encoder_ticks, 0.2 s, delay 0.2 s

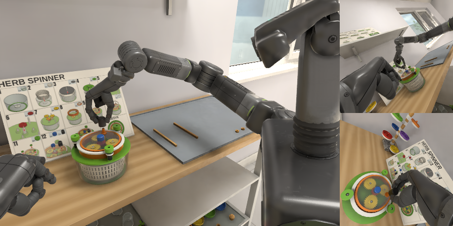R joints 117 38 -83 91 80 -78 40, 595 -138 165, 1 0 -100, 97 26 1, 16, tips 15 29 125, 24 60 125, 6 60 125, -10 43 56, -22 42 51. L joints 120 65 -108 99 5 46 91, 500 151 180, 15 -75 -64, -12 63 -77, 0, tips 21 -44 80, 18 -47 124, 6 -44 74, -10 -40 66, -22 -39 60. Torso joints 176. Base. Camera 182 385 467, 30 -86 -40, -94 -34 2
3380,2480,1104,3087,2957,1160,2503,16,15,29,125,24,60,125,6,60,125,-10,43,56,-22,42,51,3410,2790,818,3180,2107,2575,3079,0,21,-44,80,18,-47,124,6,-44,74,-10,-40,66,-22,-39,60,176,0,0,2048

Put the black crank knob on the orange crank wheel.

3371,2484,1101,3105,2948,1165,2518,1,16,42,121,22,53,123,6,55,123,-10,44,55,-21,41,52,3410,2790,818,3180,2107,2575,3078,0,21,-44,80,18,-48,125,6,-43,74,-10,-41,67,-22,-39,59,176,0,0,2048
